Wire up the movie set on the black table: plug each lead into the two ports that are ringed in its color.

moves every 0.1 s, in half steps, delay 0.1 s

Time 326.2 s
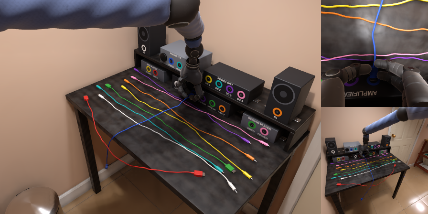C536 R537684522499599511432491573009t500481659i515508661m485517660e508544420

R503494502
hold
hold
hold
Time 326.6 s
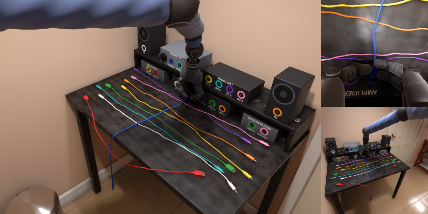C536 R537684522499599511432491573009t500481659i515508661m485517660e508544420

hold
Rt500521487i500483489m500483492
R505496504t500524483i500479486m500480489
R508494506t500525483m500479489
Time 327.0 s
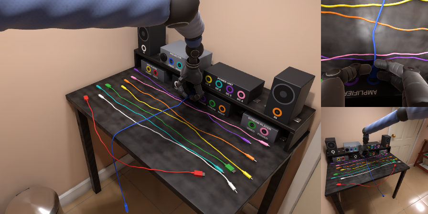C536 R537684522499599511432491573009t500481659i515508661m485517660e508544420

R511494509
R513494510
R514494511
R516494512
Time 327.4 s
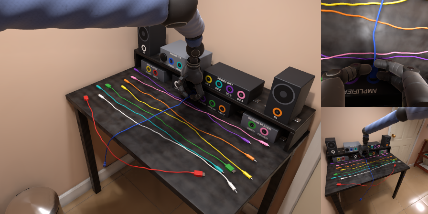C536 R538684523499599511432491573009t500481659i515508661m485516660e508544421

R514496511
R516496512
hold
hold
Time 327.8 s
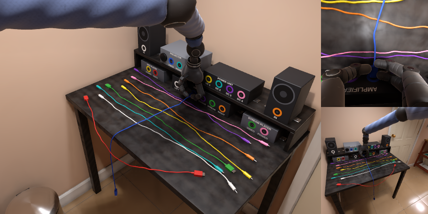C536 R538684523499599511431491572009t500481659i515508661m485516660e507545422

R513496510
R509496507
R505496504
R503496502
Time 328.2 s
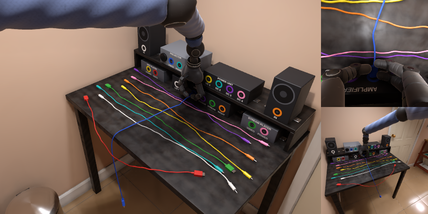C536 R538684523499599511431491572009t500481659i515508661m485516660e507545422

R503496502
R503496502
hold
hold
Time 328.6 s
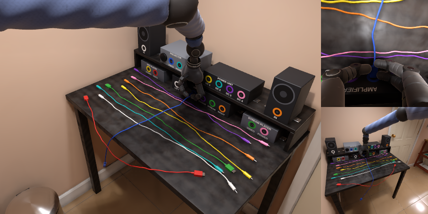C536 R538684523499599511431491572009t500481659i515508661m485516660e508544421

hold
hold
hold
hold
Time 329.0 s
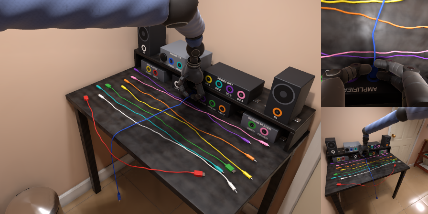C536 R538684523499599511431491572009t500481659i515508661m485516660e508544421

hold
hold
hold
hold
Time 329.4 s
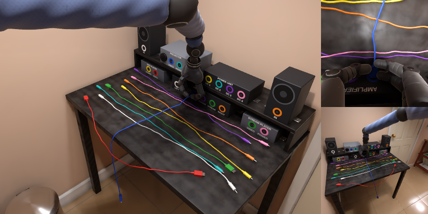C536 R538684523499599511431491572009t500481659i515508661m485516660e508544421

hold
hold
hold
hold
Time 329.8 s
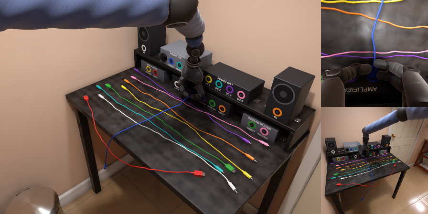C536 R538684523499599511431491572009t500481659i515508661m485516660e508544421

hold
hold
hold
hold
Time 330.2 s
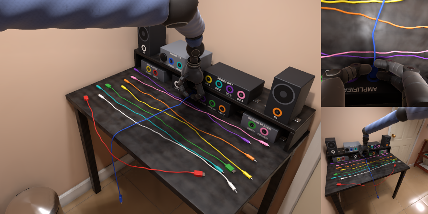C536 R538684523499599511431491572009t500481659i515508661m485516660e508544421

hold
hold
hold
hold
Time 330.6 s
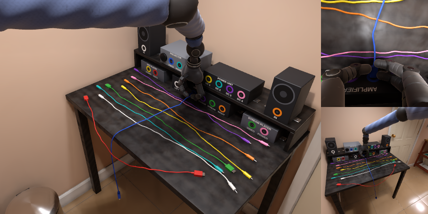C536 R538684523499599511431491572009t500481659i515508661m485516660e508544421

hold
hold
hold
hold
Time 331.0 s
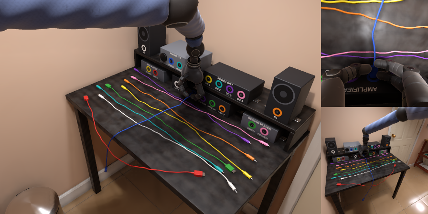C536 R538684523499599511431491572009t500481659i515508661m485516660e508544421

hold
hold
hold
hold
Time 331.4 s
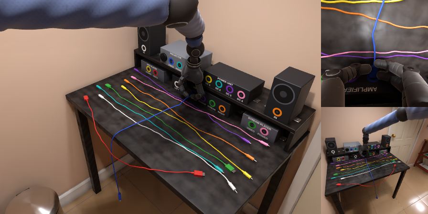C536 R538684523499599511431491572009t500481659i515508661m485516660e508544421

hold
hold
hold
hold
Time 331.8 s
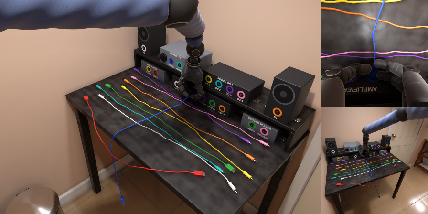C536 R538684523499599511431491572009t500481659i515508661m485516660e508544421

hold
hold
hold
hold
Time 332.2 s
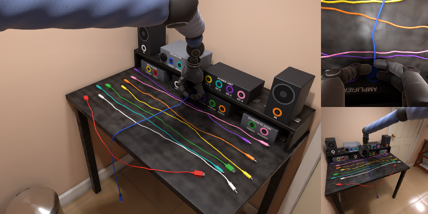C536 R538684523499599511431491572009t500481659i515508661m485516660e508544421

hold
hold
hold
hold
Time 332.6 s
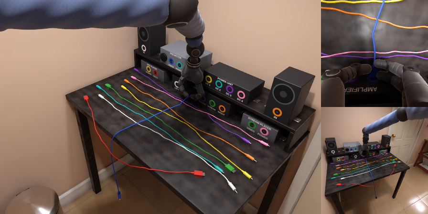C536 R538684523499599511431491572009t500481659i515508661m485516660e508544421

hold
hold
hold
hold
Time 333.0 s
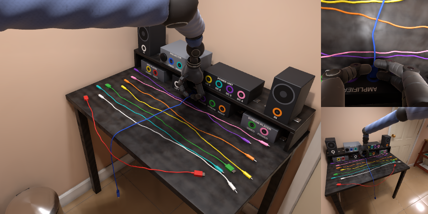C536 R538684523499599511431491572009t500481659i515508661m485516660e508544421

hold
hold
hold
hold
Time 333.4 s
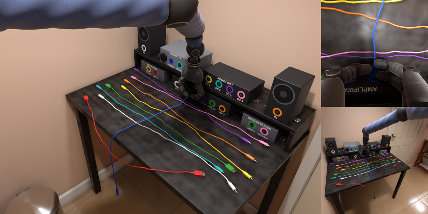C536 R538684523499599511431491572009t500481659i515508661m485516660e508544421

hold
hold
hold
hold
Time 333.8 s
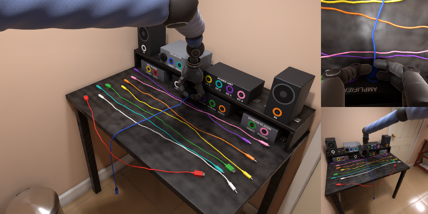C536 R538684523499599511431491572009t500481659i515508661m485516660e508544421

hold
hold
hold
hold
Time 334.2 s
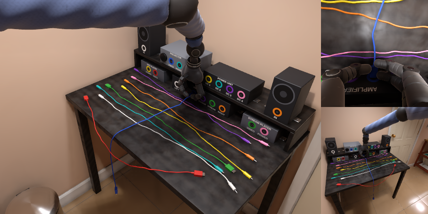C536 R538684523499599511431491572009t500481659i515508661m485516660e508544421

hold
hold
hold
hold
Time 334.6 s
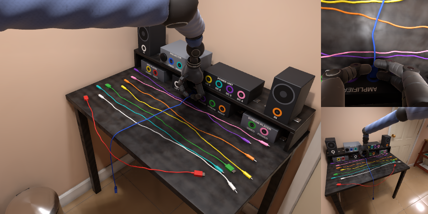C536 R538684523499599511431491572009t500481659i515508661m485516660e508544421

hold
hold
R498496499500500500500
hold
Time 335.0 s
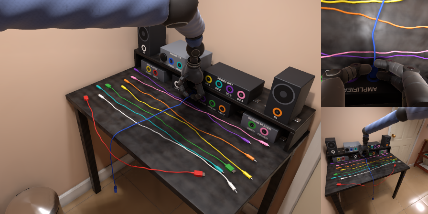C536 R538684523500599512431491572009t500481659i515508661m485516660e508544420

hold
R498496499
R497494498500500500500
hold
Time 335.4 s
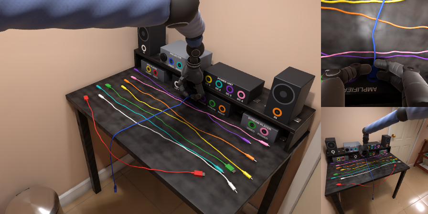C536 R538684523499599512431491571009t500481659i515508661m485516660e508544420

hold
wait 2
Rt500524484i500481487m500481490
Rt500514491i500493493m500490494
Rt500500498i500509498m500502499
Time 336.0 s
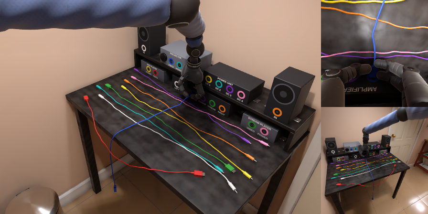C536 R538684523499599512431491572009t500481659i515508661m485516660e508544420

Rt500494500i500515499m500507500
Rt500493500i500516500m500507500
Rt500493500i500509501m500507500
Rt500498500
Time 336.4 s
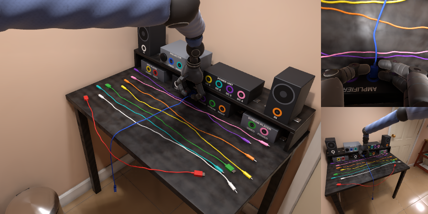C536 R538684523499599512431491572025t500475659i515523660m485523660e508544420

hold
R498488496
R492472494499502502500t500501500m500501501
R473456492499498502500m500500501
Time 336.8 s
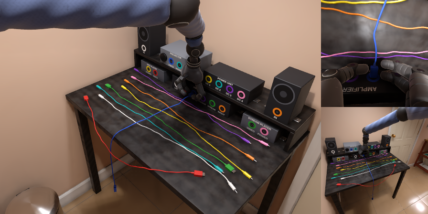C536 R538683523499599512431491572028t500474659i515524660m485526660e508544420

R445450492499488502500m500499500
R420454495498480499500m500498500
R402466501498474499500m500498500
R393480507498470499500
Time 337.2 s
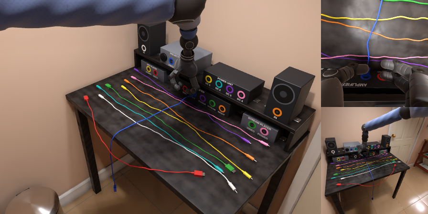C536 R524673522498599511424492564027t500475659i515524660m485525660e512539414

R390488507498470499500e491496518
R390492507498470499500e488496521
R390492507500468500500e488502528
R389494504500468500500e486504534
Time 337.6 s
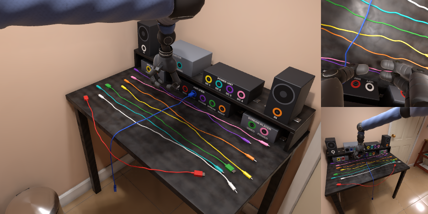C536 R500671524498599510411494545027t500475659i515524660m485524660e510538417

R391496506500470497500
R391496506500470497500
R390496507500468500500
R390496507500468500500
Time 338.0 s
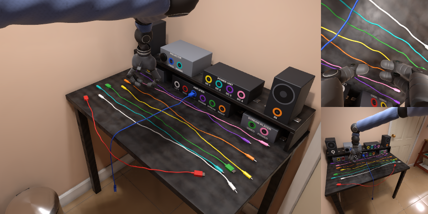C536 R476671526497600509403495522027t500475659i515524660m485524660e507538424

R391496506501470498500e474504546
R391496506501470498500e470500550
R390494507501468498500
R390496507500468500500
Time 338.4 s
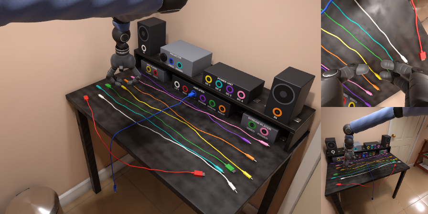C536 R453671528497599509400497499027t500475659i515524660m485524660e501538434

R391498506500470500500
R391498506501470498500
R390498507501470498500e455508556
R395500507501470498500e453506557
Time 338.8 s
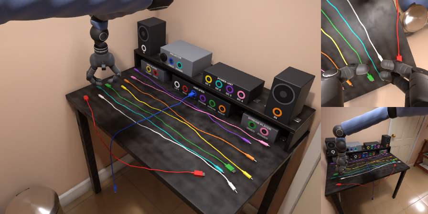C536 R428671529496600509403498475027t500475659i515524660m485524660e492540445

R407508505503474500500e459506549
R430516501503480500500e466516537
R463520499500490500500e478518521
R486516499500496500500
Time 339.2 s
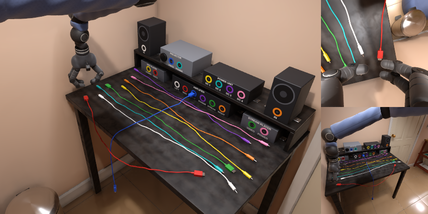C536 R412674530495599509409500459027t500475659i515524660m485524660e486542453

hold
R498498499
hold
hold
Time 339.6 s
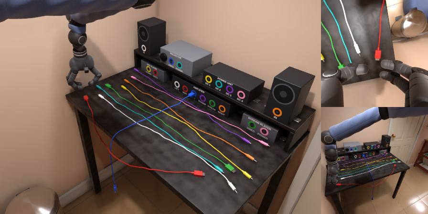C536 R410676531495599509409499457027t500475659i515524660m485524660e484543454

hold
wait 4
R499508489497500500500
R500522477493500499500
R500538467490500497500
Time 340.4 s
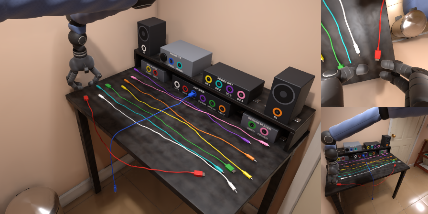C536 R410678529495600507409499458027t500475659i515524660m485524660e484544455

R500546464487502497500
R500544472
R500536484496500499500
R499526492
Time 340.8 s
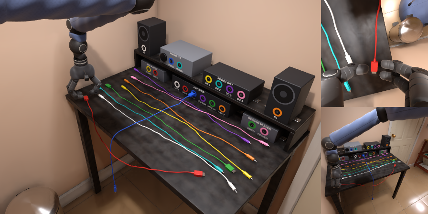C536 R410687523496600501409497459027t500475659i515524660m485524660e482548456

R498516496
R495510493504500501500
R493504492510500503500
R496502492512500504500e523498477
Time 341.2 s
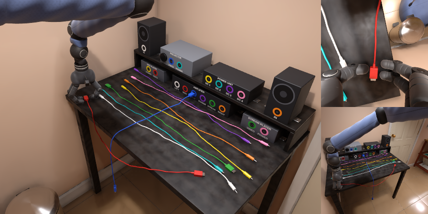C536 R410692522496600501409497458026t500475658i515524660m485524660e481550456

R499502494511500506500i500500501
R498502496506500505500
R498502496503500502500
hold
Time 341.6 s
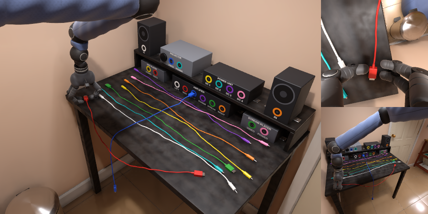C536 R410692522493599508409497458026t500475658i515523659m485524660e485550452

hold
Ri500502502
R500502497
Ri500502503
Rt500499501
hold
Ri500503503
R500502497t500499501
hold
R500500497
Ri500504504
hold
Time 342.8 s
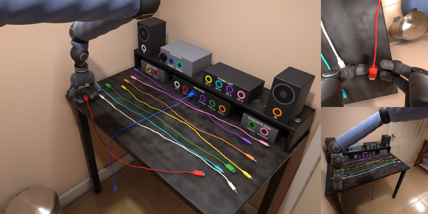C536 R410691522492599508409496458026t500475659i515523660m485524660e485550452

Rt500499501
hold
Rt500504500i500498502m500496500
Rt500505500i500495501m500495500
Ri500495500m500495500
Rt500504500i500495500m500495500
Ri500495501m500495500
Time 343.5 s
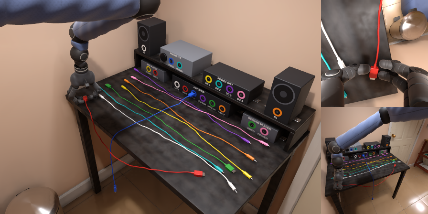C536 R410691522492599508409496458017t500479659i515519660m485519660e485550452

Rt500498500i500496501m500500499
Ri500496501
Ri500496501
Ri500496501
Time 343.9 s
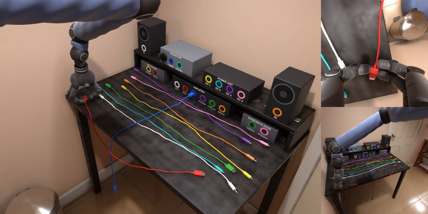C536 R410691522493599508409497458015t500479659i515514659m485519660e485550452

Ri500496500
Ri500496500
Ri500496500
Ri500499501
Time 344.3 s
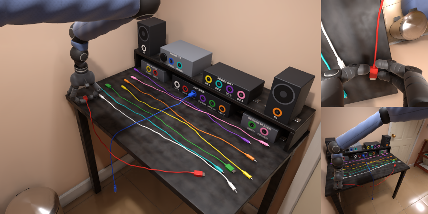C536 R410692522493599508409497458014t500478658i515510659m485519660e485550452

Rt500507497i500497498m500496498
Rt500513494i500492496m500491496
Rt500518491i500488493m500487494
R500498497i500488494
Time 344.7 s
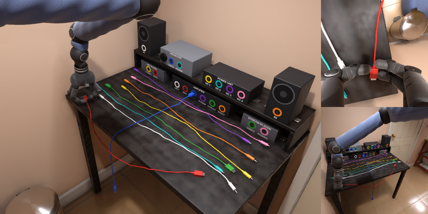C536 R410692522493599508409497458010t500481658i515509659m485518659e485550452

R500492497m500487494
R500484497t500516491i500487494
R498474499m500486494
R497468498
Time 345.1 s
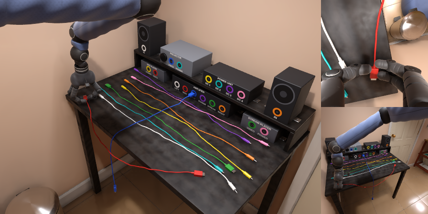C536 R410690522493599508409497458010t500481658i515509659m485518659e486549451

R497470498
R497476498
R498486499
hold
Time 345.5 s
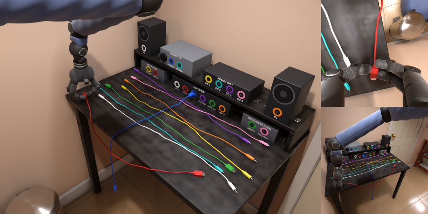C536 R410685522493599508409497458009t500481658i515509660m485518660e487547450

R498496499
hold
hold
hold
R500478500500502500500
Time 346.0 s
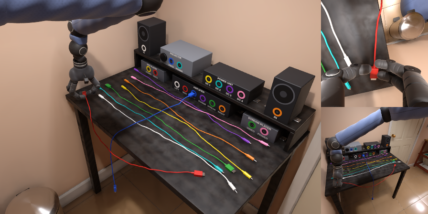C536 R410685522493599508409497458009t500481658i515509660m485518660e487547450

R508458503500504500500
R524444514500512500500
R544440525500522500500e517472485
R558446536500530500500
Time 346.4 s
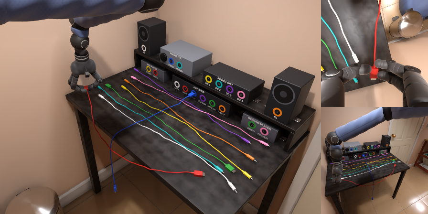C536 R414676524493599509407496465009t500481658i515509660m485518660e490544448

R566458539497532500500
R567472541497534500500
R569482542500536500500
R570492540500534500500
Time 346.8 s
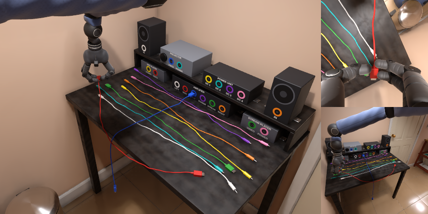C536 R429668534494599509401495489009t500481658i515509660m485518660e493540445

R572494541500534500500e498502503
R569494542500536500500e494502508
R569494542500534500500e493502509
R570496540500534500500
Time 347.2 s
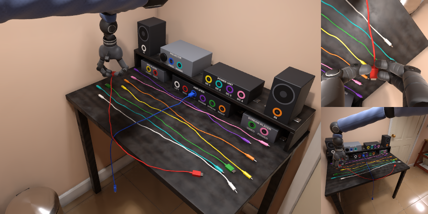C536 R447668545496599509402494519009t500481658i515509659m485518660e493540445

R570496540501536498500
R569498539503534500500
R569498542502534501500
R569500542500534500500
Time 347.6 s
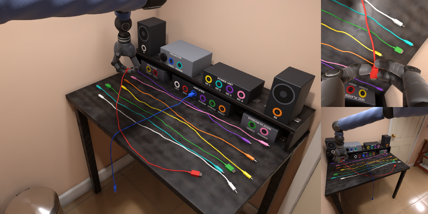C536 R463668554498599510411493544009t500481658i515509659m485518660e491542447

R567506541501534498500
R567518541501534498500e467522532
R565530541503534500500e459526542
R551542533503526500500
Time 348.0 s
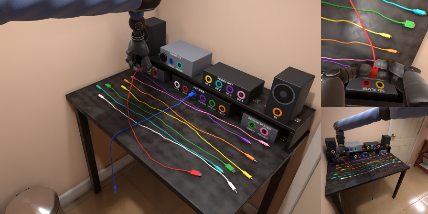C536 R476671563499599510423493563009t500481658i515509659m485518660e487544451

R534550519501514498500
R517540508501506498500
R504526501
R500512500
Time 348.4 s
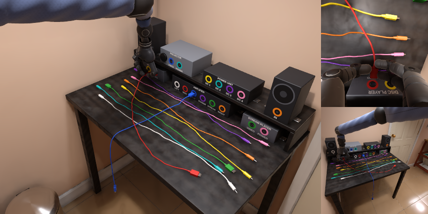C536 R483681567500599510430493571009t500481658i515509659m485518660e480550457

R498506499
R497502498501500498500
hold
hold
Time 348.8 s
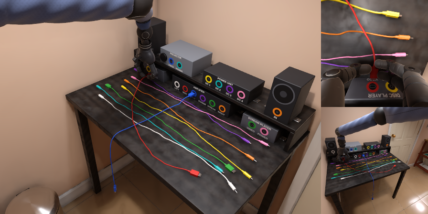C536 R483683568501599511430493571009t500481658i515509659m485518660e479552457

hold
hold
hold
hold
R498494496
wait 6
R503496502
